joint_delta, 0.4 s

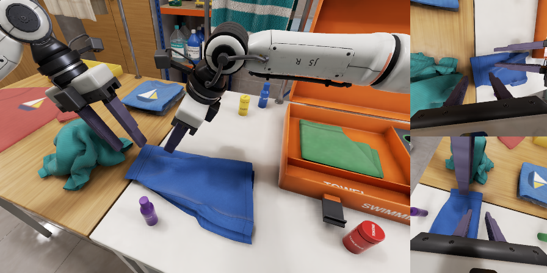R joints 101 23 -93 96 -84 63 0, 500 42 858, 20 42 -89, 95 -31 6, 40. L joints 77 37 -54 89 97 -105 -144, 480 141 877, -10 -36 -93, -27 -89 38, 62. Torso joints 202. Base. Head -5 42. Camera 153 -7 1178, 74 -7 -67, -9 -100 0

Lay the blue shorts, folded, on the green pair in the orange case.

R489488478493485471503500 L501500500499501499500500 B500500500
